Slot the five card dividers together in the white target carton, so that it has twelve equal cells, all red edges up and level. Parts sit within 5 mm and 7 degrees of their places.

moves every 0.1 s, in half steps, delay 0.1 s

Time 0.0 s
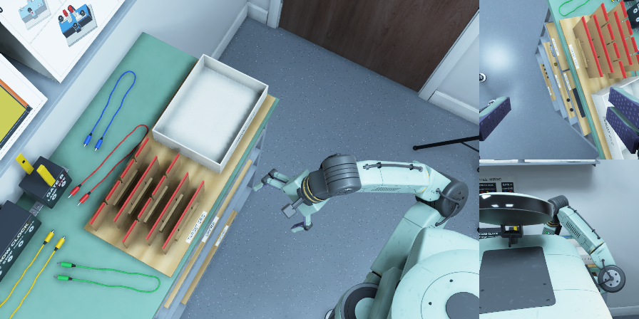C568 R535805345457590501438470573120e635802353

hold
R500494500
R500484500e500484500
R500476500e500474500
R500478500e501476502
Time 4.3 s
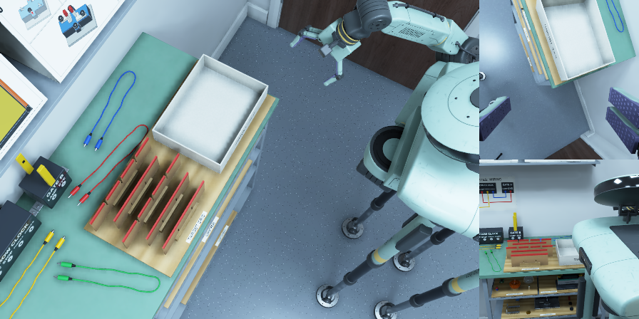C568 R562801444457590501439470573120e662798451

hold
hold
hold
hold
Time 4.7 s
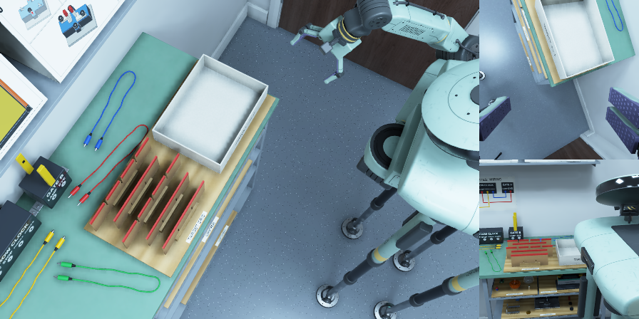C568 R562801444457590501439470573120e662798451

hold
R498500501
R492502506504500502500
R479504516508498504500
R465506526515494506500e488496507
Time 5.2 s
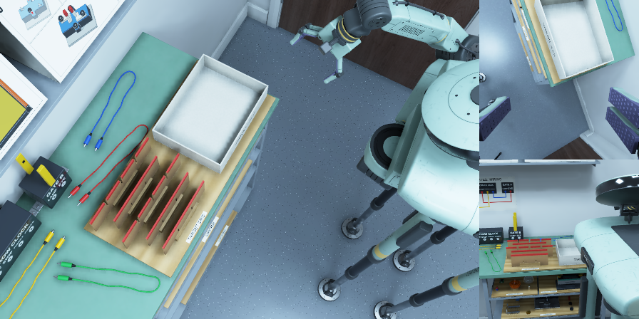C568 R561801445456590502439468572120e661798452

R449508536520492510500e484496509
R438508544528490514500e481498512
R426506551536488515500e476500515
R415504556545484516500e470498517
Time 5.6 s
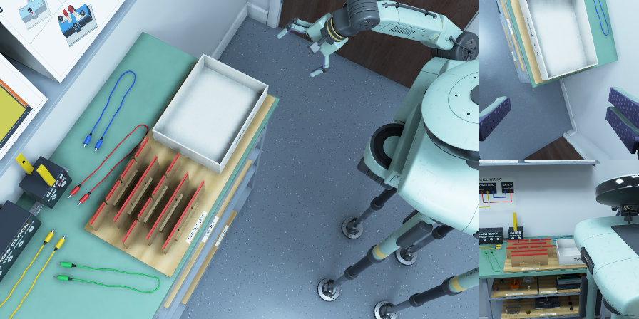C568 R550803453449585513437453562120e657798454

R403502557550478517500e466496518
R398496554558474517500e464498519
R392490546565468516500e460498520
R388484531569464516500e460498520
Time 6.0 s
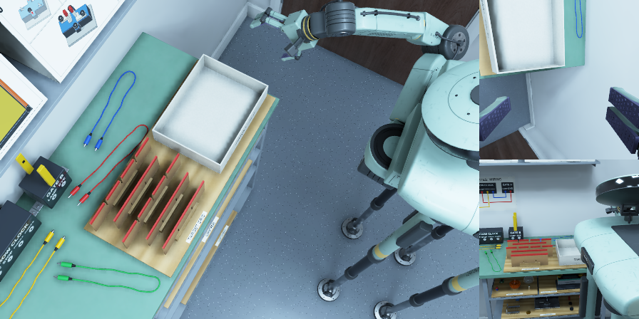C568 R530803464437570532436429530120e649797459

R385480516576458515500e457498520
R388478494578456514500e459500518
R391480471582452513500e458500517
R397482449584450512500e456500515
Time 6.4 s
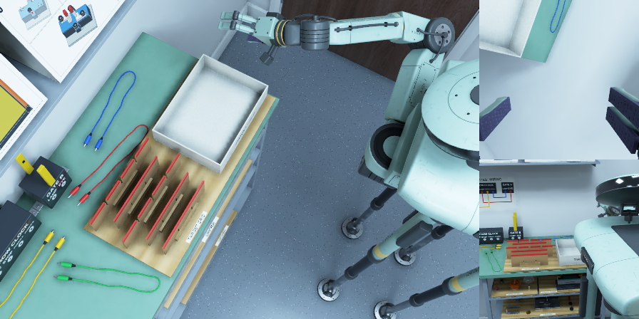C568 R507799466420543541443423470120e639796462

R406488431584448509500e455500514
R417496412580448507500e455502514
R427506400579446506500e457502512
R444516395572450506500e460504510
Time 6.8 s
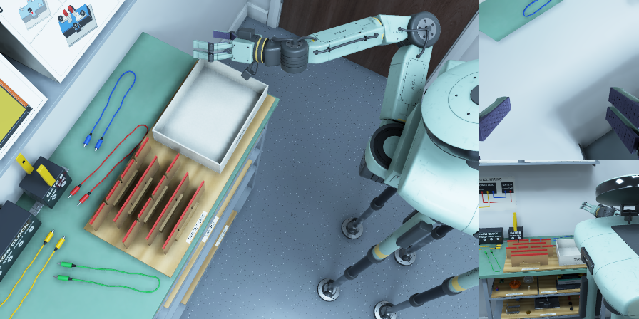C568 R488797451405518526469455416120e630795465

R458522394566452505500e463504508
R469528396561454504500e468504507
R481532407554460505500e474502505
R489532418544466505500e474500502
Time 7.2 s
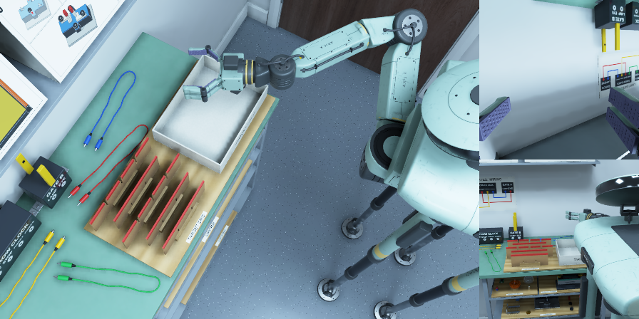C568 R479802430400508499501499400120e623795466

R495528436534474502500
R498520454524480502500
R500514473516488501500
R499506488
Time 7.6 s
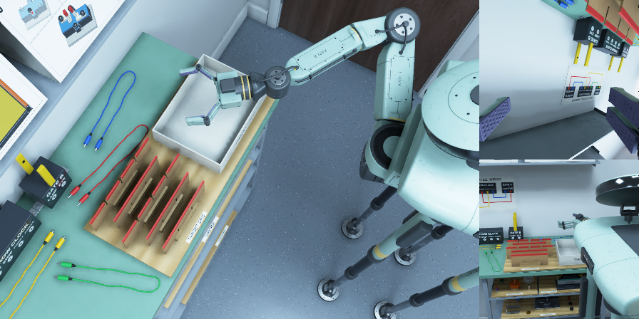C568 R478807418402508484517522404120e620795466

hold
hold
hold
R500500500500498500500
R495496496504496502500
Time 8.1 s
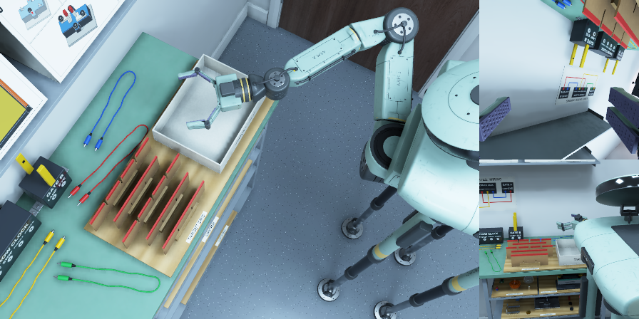C568 R478808417402508483519523404120e620795466

R487488490512492506500
R476476481523486510500
R465468474535482516500
R457462462546476521500
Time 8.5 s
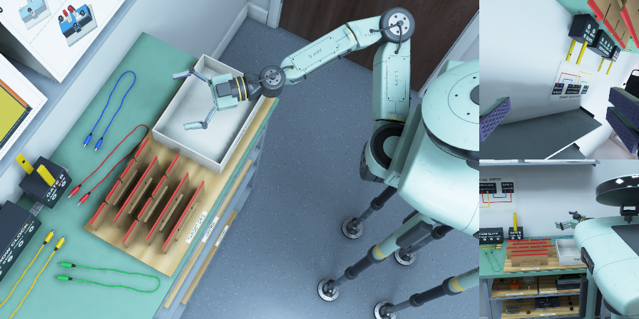C568 R473803414403505475525539411120e615795467

R451460452555470526500
R446458445564466532500
R442464439572464539500
R442472436577464542500
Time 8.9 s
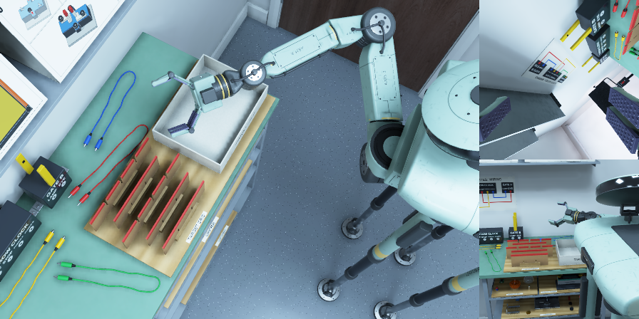C568 R462795402411500454528579445120e600797467

R442484433584464545500e405518486
R440496430590462550500e399510475
R441512432591460552500
R441528434591460552500
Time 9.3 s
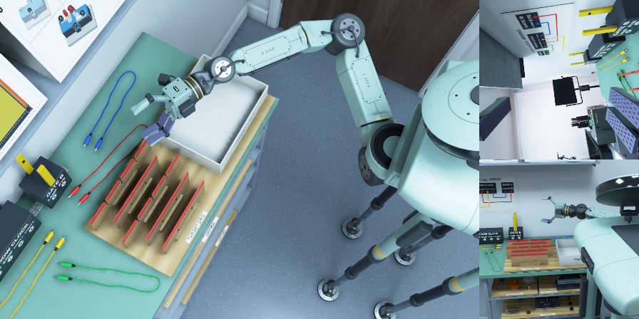C568 R450794388426508433503600508120e579801462

R441544442591458552500
R446558448588458547500
R448568454586456545500
R454574462580458540500
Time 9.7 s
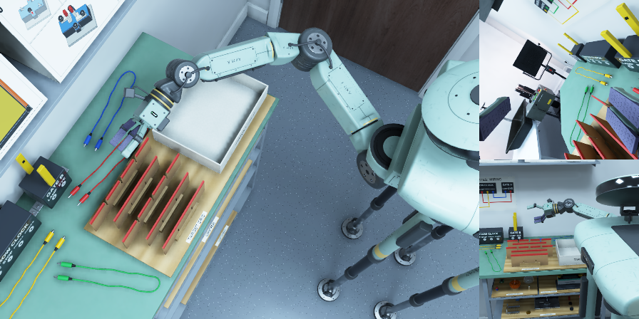C568 R439805377442531424460570559120e558804452

R460578470576456535500
R466578478569458528500e431510434
R472572483560460523500e440512437
R480568487553462518500e448510441
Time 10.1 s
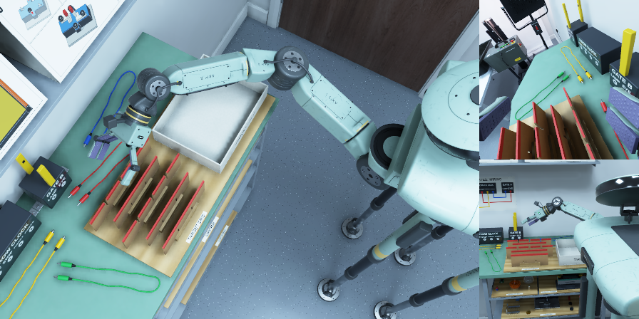C568 R431821372456556430429526565120e543807438

R487558492547466512500e456508445
R492550496539472508500
R495540496529478506500
R498526497520484503500
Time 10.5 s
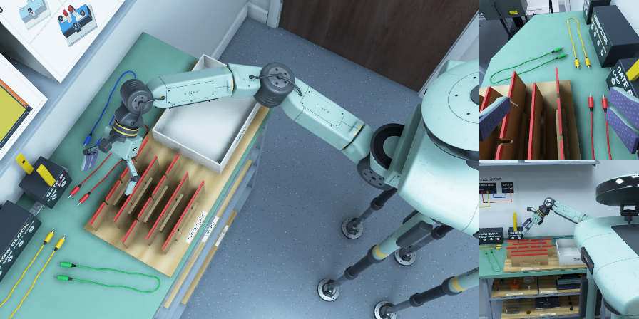C568 R429832371466572439415503552120e536808428

R499514498511492502500
hold
hold
R501498502500500500500
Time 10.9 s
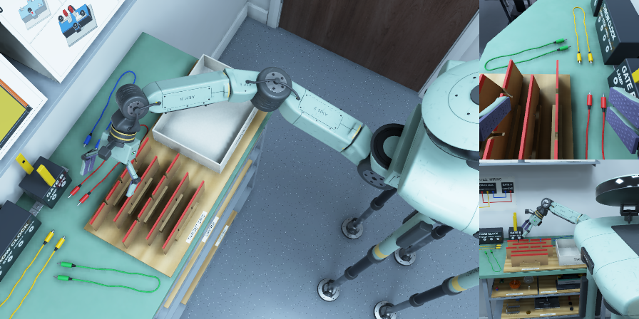C568 R429834371467574442413500549120e535808426

hold
R500500500500500500460
R500504500500500500460
R502508499500500500460
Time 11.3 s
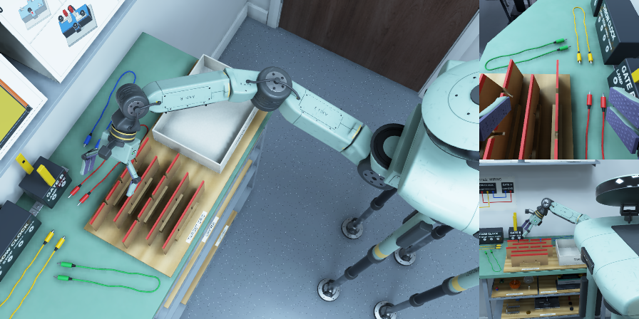C568 R429834371467574442413500548116e535808427

R502510499500500500460
R502508499500500500460
R502508499500500500460
R502508499500500500460
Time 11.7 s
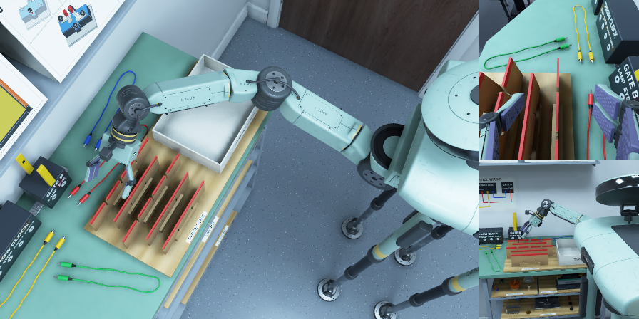C568 R430836370467574442413500549082e536809427

R502508499500500500460
R502508499500500500460
R502508499500502500460
R502510499499502498465
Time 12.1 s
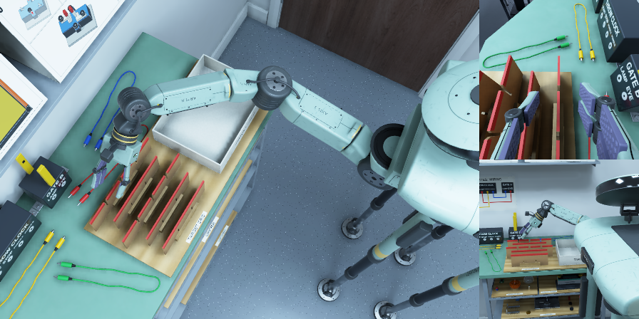C568 R430837370467574442413500549046e536809428

R502518499
R500526500500498500500
R500532500
R500534500
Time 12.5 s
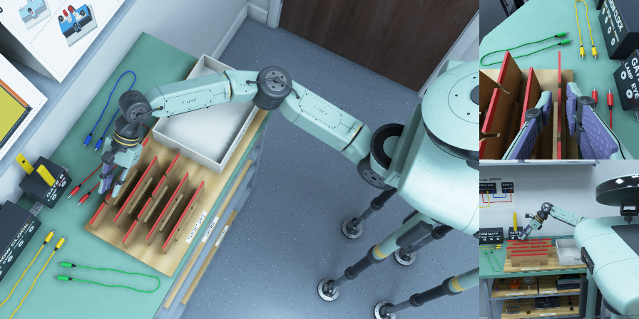C568 R430842370468574441413500549020e536812429

R500532500
R500524500
R500512500
hold
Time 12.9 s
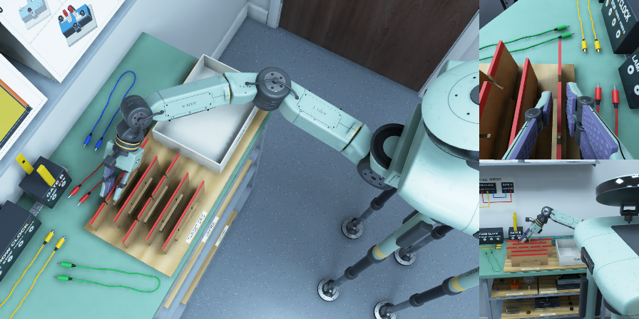C568 R430847370468574441413500549020e536814430

hold
R500498500500500500480
hold
R500500500
hold
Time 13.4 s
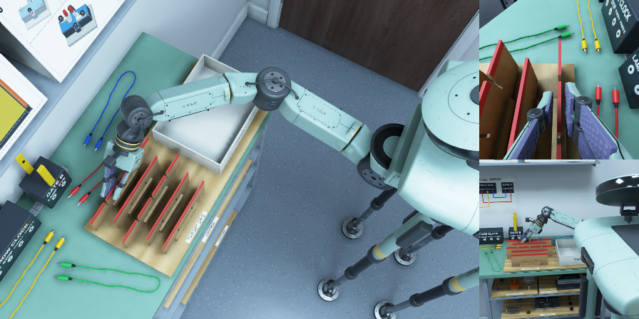C568 R430847370468574441413500549009e536814430

hold
hold
hold
hold
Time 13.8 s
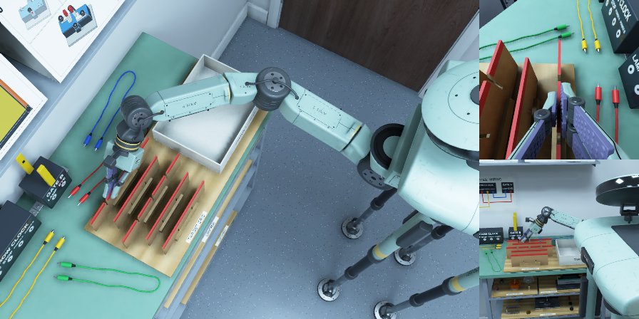C568 R430847370468574441413500549003e536814430

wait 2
R500480500
R500456500
R500426500
R502408503
R512398513
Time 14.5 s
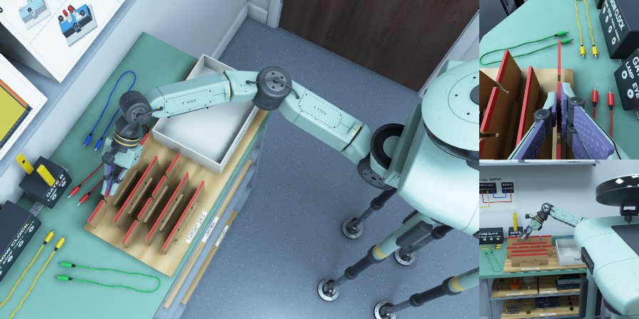C568 R430837370467574441413500549003e536808428

R525404526
R544432552
R562464569
R571488582500500497500
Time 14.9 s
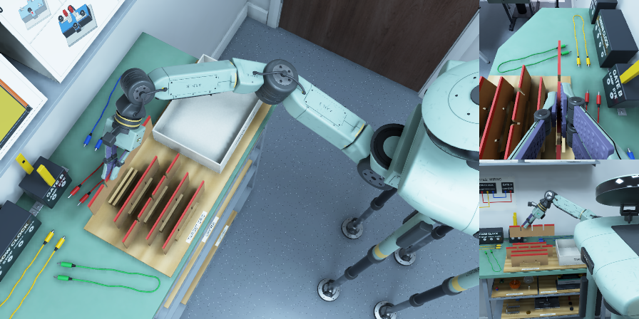C568 R437820378467574442413499549003e543801435

R575498584
R576504585
R576504585502498499500
R575504584
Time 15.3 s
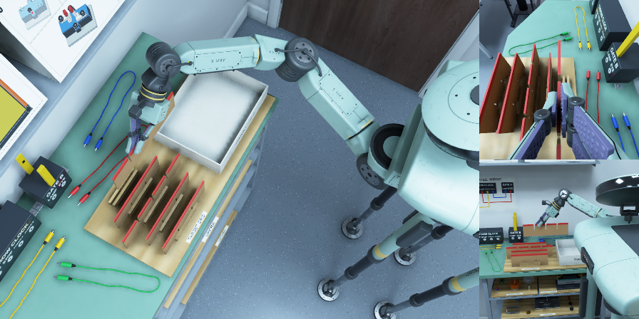C568 R452819395467575442413500549003e558802450

R575504584
R576504585500500497500
R576506585
R575508584500498497500
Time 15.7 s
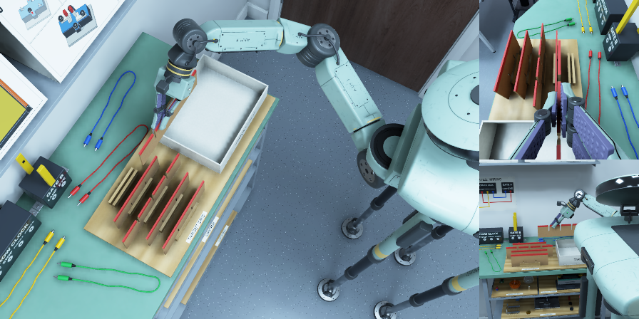C568 R467819412467576443413500550003e574804461

R570514580502498499500
R561524572
R549532556
R530536533500498497500
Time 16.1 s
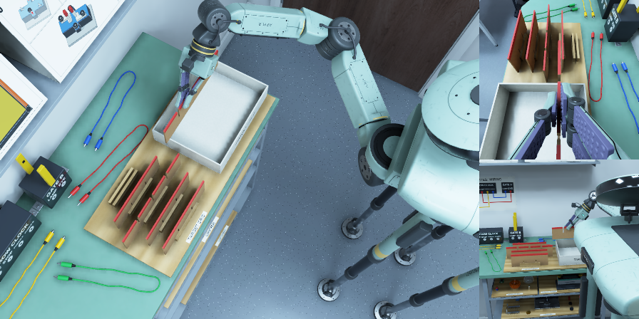C568 R481823428468576444413499549003e587809467

R515534516
R505520504
hold
hold
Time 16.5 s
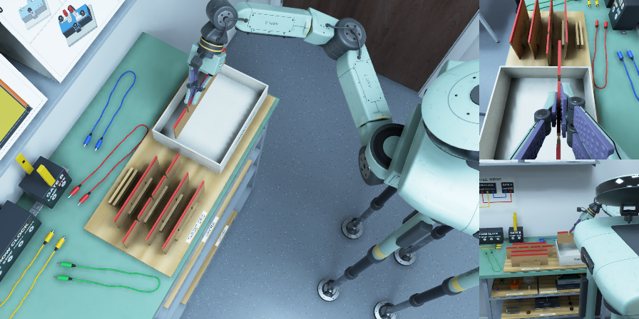C568 R484828431469576443412500548003e588811468

hold
R498502501
R500506500e504492499
R500512500e506496501
R502512499e504502502
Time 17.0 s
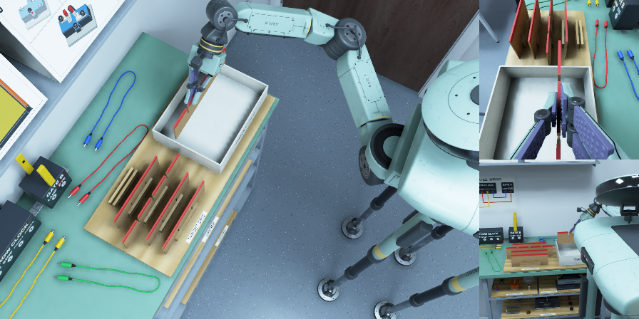C568 R484829431469576444412500548003e589810468

R500512500e501506502
R499512498502502499500e501508502
R498512497e498508501
R499510498500500500500e501506502
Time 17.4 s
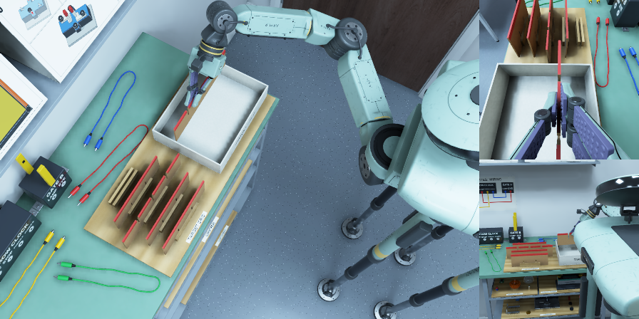C568 R484831431469577444413500549003e589812469

R500512500
R501512502497500502500
R502512503497500502500
R504510505497500502500
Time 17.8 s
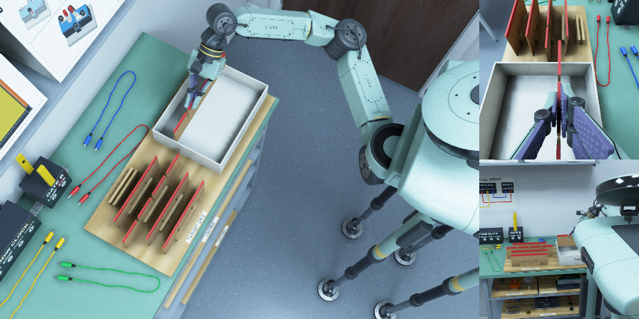C568 R484834431468576443413500549003e590814469

R501510502497500502500
R500512500
R500512500
R500512500
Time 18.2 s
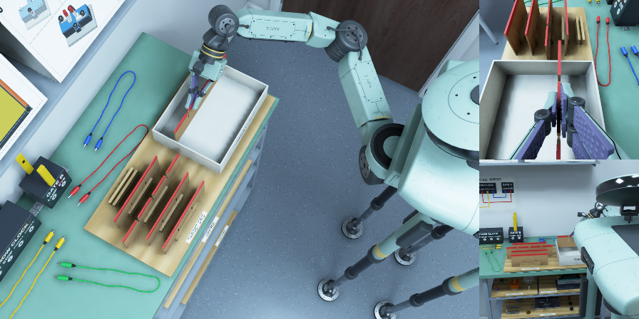C568 R484836431467574442413500549003e591816470

R500512500
R500512500
R500512500
R500512500
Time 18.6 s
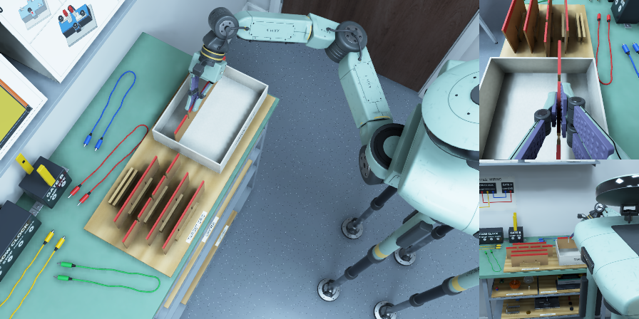C568 R484839431467574442413500549003e591818470

R501512502
R501512502
R500512500
R500512500
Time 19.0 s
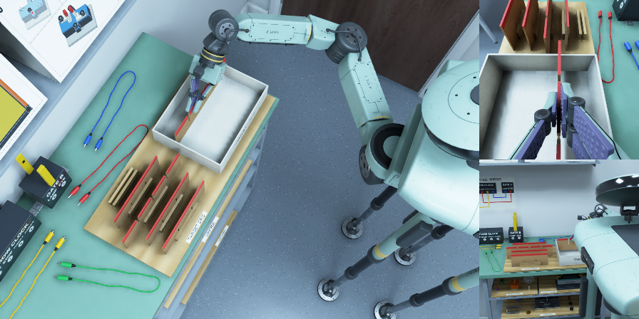C568 R484841431467574442413500549003e592819470

R500512500
R500512500
R500512500
R500512500
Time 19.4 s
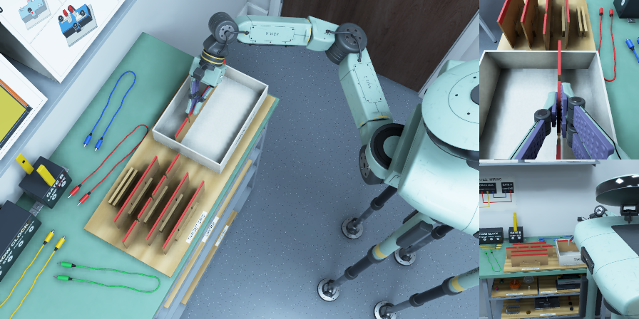C568 R484844431467574442413500549003e592820471

R500512500
R500512500
R500508500
hold
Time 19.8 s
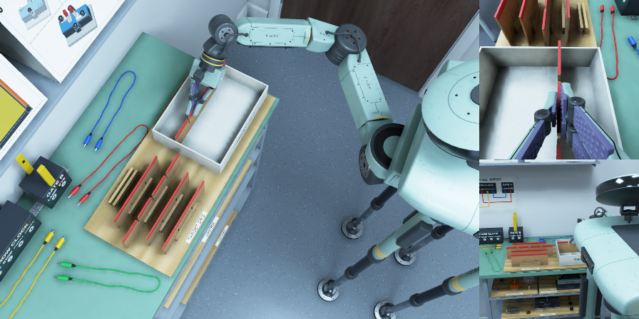C568 R484846431467574442413500549003e592822471

hold
R500502500499500498514
hold
hold
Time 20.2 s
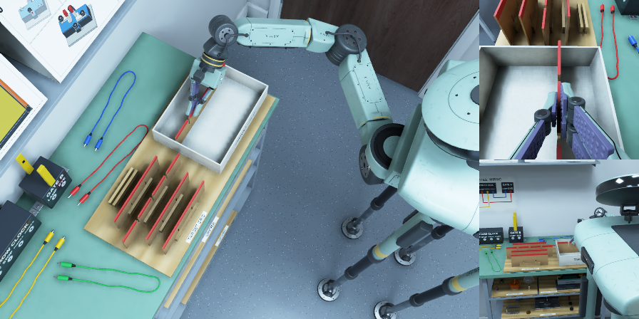C568 R484846431467574441413500549008e592822471

hold
hold
hold
hold
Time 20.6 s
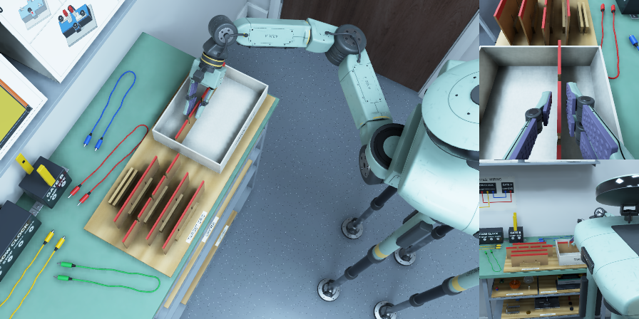C568 R484847431468574441413501549020e592822471

hold
R500480500
R500462500
R500444500
R498440497
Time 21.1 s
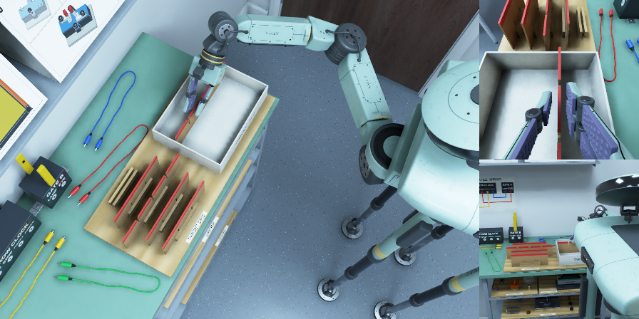C568 R484840431468574441413501549020e591819470

R489438478
R481446454502500499500
R470466430
R461484414503500500500
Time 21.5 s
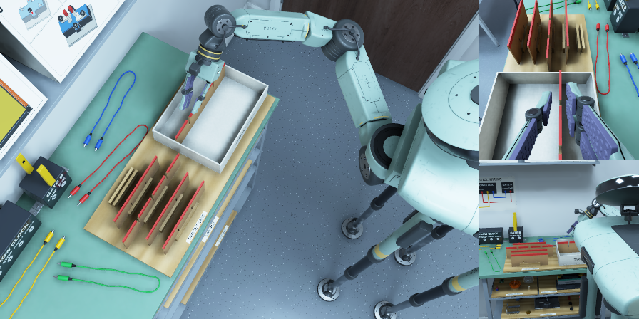C568 R481829423468575442413501549020e586811468

R457496405e450474477
R457500402
R459502401500500500500
R457504402
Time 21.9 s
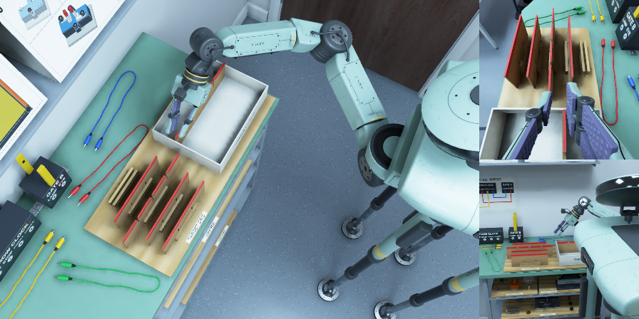C568 R472829403468576443413500549020e575807462

R457504402
R457504405503500500500
R458504407
R457502402
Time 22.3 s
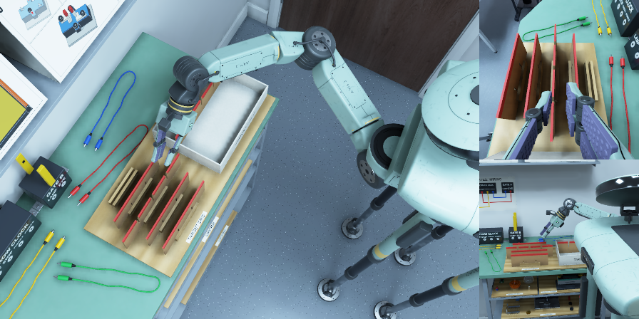C568 R463829383469577444412500548020e562804454

R458506404500502500500
R460508410
R464512419
R469516436501500502500
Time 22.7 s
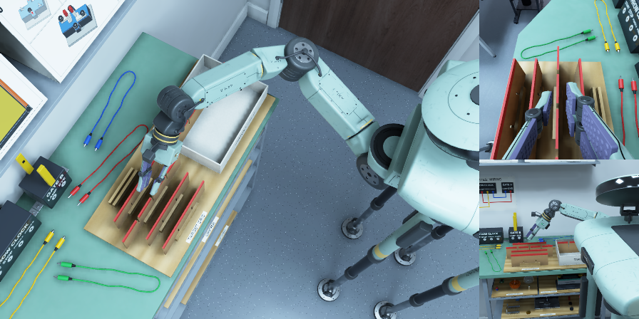C568 R455831364469577444413500549020e550802443

R479520458
R489520476
R496514491500502500500
hold
